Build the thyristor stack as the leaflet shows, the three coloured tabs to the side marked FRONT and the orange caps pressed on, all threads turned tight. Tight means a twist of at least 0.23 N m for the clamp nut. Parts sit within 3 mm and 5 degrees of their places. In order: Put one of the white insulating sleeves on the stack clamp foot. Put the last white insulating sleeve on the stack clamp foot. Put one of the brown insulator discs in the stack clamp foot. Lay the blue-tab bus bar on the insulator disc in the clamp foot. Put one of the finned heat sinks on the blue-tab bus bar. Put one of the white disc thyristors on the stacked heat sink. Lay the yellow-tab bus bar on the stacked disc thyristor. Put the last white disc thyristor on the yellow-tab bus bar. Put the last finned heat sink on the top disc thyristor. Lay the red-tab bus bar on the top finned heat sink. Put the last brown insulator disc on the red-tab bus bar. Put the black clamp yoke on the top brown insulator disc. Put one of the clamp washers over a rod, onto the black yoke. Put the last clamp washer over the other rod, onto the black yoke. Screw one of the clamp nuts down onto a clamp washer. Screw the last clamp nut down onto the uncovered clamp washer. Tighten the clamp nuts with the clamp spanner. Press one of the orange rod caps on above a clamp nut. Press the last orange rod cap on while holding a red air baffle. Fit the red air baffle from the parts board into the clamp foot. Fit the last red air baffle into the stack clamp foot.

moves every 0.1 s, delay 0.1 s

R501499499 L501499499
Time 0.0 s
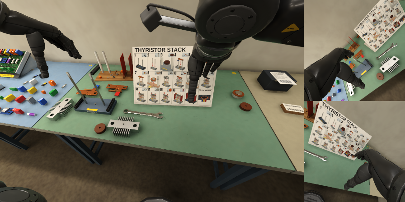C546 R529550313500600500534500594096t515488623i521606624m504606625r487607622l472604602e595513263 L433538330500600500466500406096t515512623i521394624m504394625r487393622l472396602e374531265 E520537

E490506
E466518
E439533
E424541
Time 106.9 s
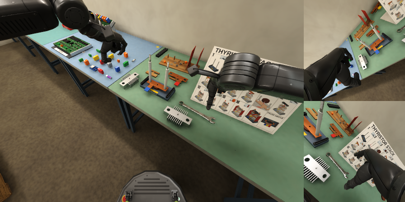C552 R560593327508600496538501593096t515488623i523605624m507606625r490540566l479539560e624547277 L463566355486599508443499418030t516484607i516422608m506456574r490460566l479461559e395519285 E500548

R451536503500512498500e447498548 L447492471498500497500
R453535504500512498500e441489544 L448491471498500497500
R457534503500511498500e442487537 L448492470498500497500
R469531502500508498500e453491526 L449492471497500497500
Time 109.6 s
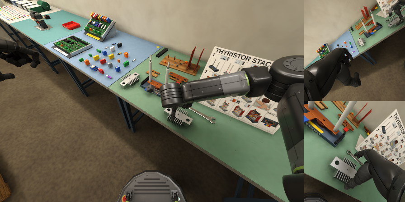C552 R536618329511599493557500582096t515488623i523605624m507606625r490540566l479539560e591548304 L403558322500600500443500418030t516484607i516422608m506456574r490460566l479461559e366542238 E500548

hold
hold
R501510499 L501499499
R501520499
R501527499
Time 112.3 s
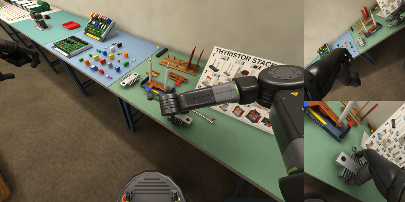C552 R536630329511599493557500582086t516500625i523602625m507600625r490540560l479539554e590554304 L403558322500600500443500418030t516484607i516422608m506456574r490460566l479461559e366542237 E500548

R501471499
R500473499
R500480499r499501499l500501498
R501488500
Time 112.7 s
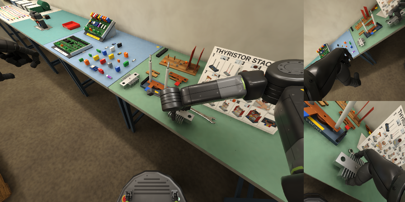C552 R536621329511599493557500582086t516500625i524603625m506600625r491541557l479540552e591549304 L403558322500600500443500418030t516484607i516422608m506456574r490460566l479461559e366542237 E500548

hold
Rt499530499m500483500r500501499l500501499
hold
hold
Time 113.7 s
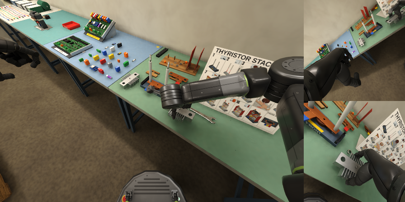C552 R536620329511599493557500582086t515500625i524603625m507600625r490542556l478542550e591548303 L403558322500600500443500418030t516484607i516422608m506456574r490460566l479461559e366542237 E500548

R501458500e501466498
R501448499500500501500e499452495
R501440499e500441491
R500437499e499440486
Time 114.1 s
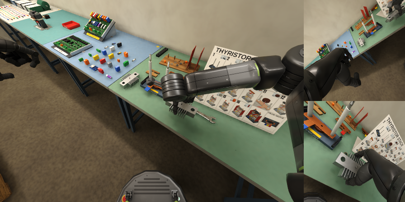C552 R536604329510599493557500582086t515500625i524603625m507600625r490542556l478542550e592532301 L403558322500600500443500418030t516484607i516422608m506456574r490460566l479461559e366542237 E500548

R500438501t501529499i499487503r500501500e499449485
R498439504501501500500e500466488
R494441513501501501500
R490447522
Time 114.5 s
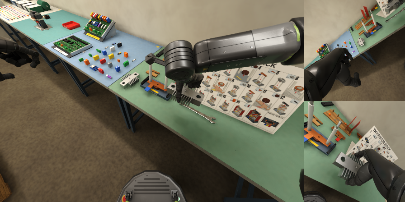C552 R535584330510599493558500582086t515500625i524603625m507600625r490543556l478542550e592519297 L403558322500600500443500418030t516484607i516422608m506456574r490460566l479461559e366542238 E500548

R484458535501500501500
R479470544
R476482550
R475491552501501501500
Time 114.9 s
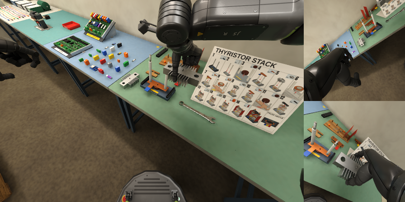C552 R528567344509599494558500581086t515500625i524603625m507600625r490543556l478542550e582514299 L403558322500600500443500418030t516484607i516422608m506456574r490460566l479461559e366542238 E500548

R475496553502501501500
R475498554
R476499551
R477499549502501501500
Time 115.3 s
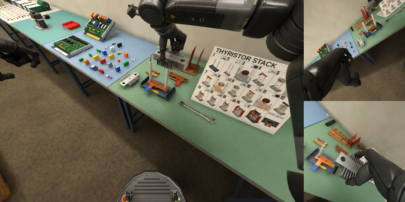C552 R520566362508600494559500581086t515500625i524603625m507600625r490543556l478542550e570517303 L403558322500600500443500418030t516484607i516422608m506456574r490460566l479461559e366542237 E500548

R481503540503501501500
R486506530
R493509517e478517504
R498509508e490516504
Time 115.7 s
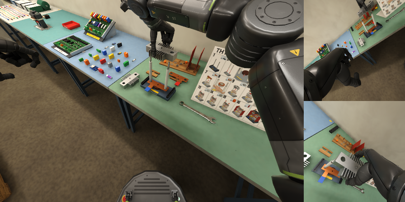C552 R512568378507600495560500580086t515500625i524603625m507600625r490543556l478542550e553522305 L403558322500600500443500418030t516484607i516422608m506456574r490460566l479461559e366542237 E500548

R501506502
hold
hold
hold
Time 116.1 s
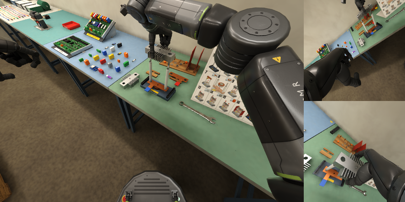C552 R511571380507600496560499580086t515500625i524603625m507600625r490543556l478542550e551527307 L404558322500600500443500418030t516484607i516422608m506456574r490460566l479461559e366542237 E500548

hold
R501497498
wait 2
Rt502529499i498487503
hold
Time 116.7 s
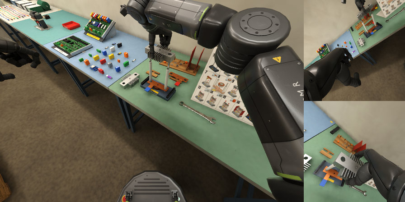C552 R511571380507600497559499580086t515500625i524603625m507600625r490543556l478542550e551527307 L403558322500600500443500418030t516484607i516422608m506456574r490460566l479461559e366542237 E500548

hold
hold
hold
hold
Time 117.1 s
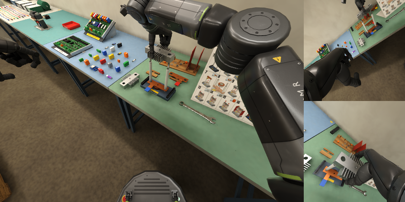C552 R511571380507600497560499580086t517500625i523603625m506600626r490543556l478542550e551527307 L403558322500600500443500418030t516484607i516422608m506456574r490460566l479461559e366542237 E500548

R501497498t499530499i500487503
hold
hold
hold
R502505498500498500500
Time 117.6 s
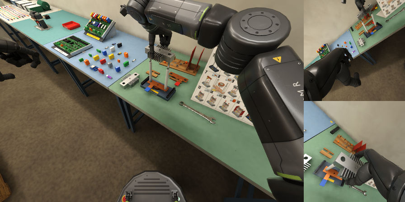C552 R511571380507600497559499580086t516500625i523602625m507600626r490543556l478542550e551527307 L403558322500600500443500418030t516484607i516422608m506456574r490460566l479461559e366542237 E500548

R503514498
R503521498500498500500
R502521498
R501517498
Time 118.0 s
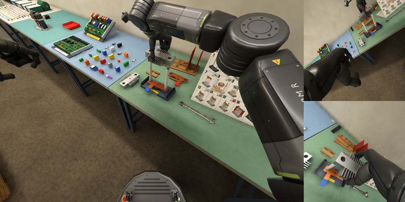C552 R511579380507600497558499582086t516500625i523602625m507600626r490543556l478542550e554530308 L403558322500600500443500418030t516484607i516422608m506456574r490460566l479461559e366542237 E500548

R501511498
hold
hold
R501497499
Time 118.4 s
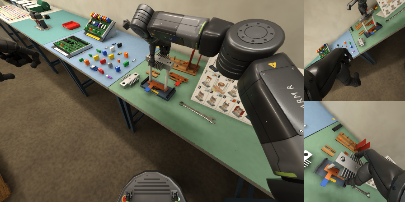C552 R511582380507600497558499582086t516500625i523602625m507600626r490543556l478542550e554532308 L403558322500600500443500418030t516484607i516422608m506456574r490460566l479461559e366542237 E500548

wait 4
R500500499t499529499
R500504499500501501500
R500506499
R501506499
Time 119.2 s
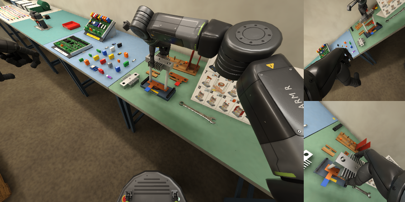C552 R511584380506600496558499581086t515500625i524602625m507600626r490543556l478542550e554532308 L403558322500600500443500418030t516484607i516422608m506456574r490460566l479461559e366542237 E500548

R501505499
R501505498
hold
hold
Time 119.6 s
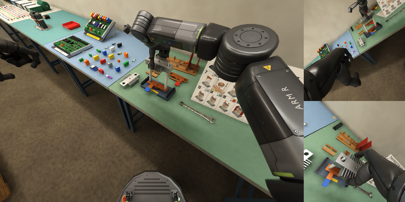C552 R511587380506600496558499581086t515500625i524602625m507600626r490543556l478542550e554534308 L403558322500600500443500418030t516484607i516422608m506456574r490460566l479461559e366542237 E500548

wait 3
R501497499
hold
hold
R501505499500500499500
R501513499
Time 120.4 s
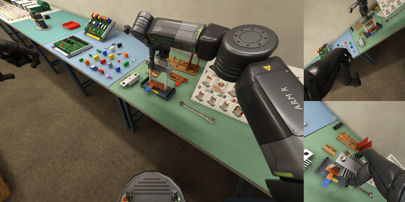C552 R511587380506600496558499581086t515500625i524602625m507600626r490543556l478542550e554534308 L403558322500600500443500418030t516484607i516422608m506456574r490460566l479461559e366542237 E500548

R501520499499501498500
R501521499e494517502
R501525498e496523503
R501528498e499529503
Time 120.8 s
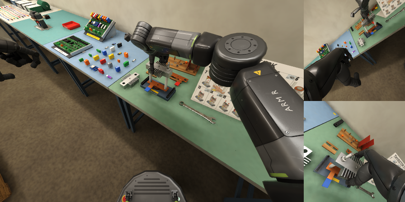C552 R511595380508600495559499581086t515500625i524602625m507600626r490543556l478542550e552538309 L403558322500600500443500418030t516484607i516422608m506456574r490460566l479461559e366542237 E500548

R501531499e498529501
R501531499e497529500
R501531499e496527499
R500529498e496524498
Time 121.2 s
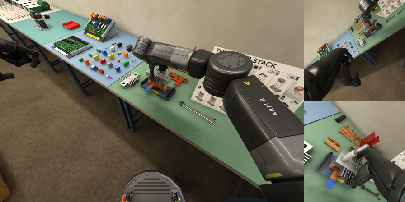C552 R511608380508600495559499581086t515499625i524602625m507600626r490543556l478542550e552549309 L403558322500600500443500418030t516484607i516422608m506456574r490460566l479461559e366542237 E500548

R501523499e495517498
R501516499t501530499i499488503m500482500e495511499
R501510499e496506499
R500507498
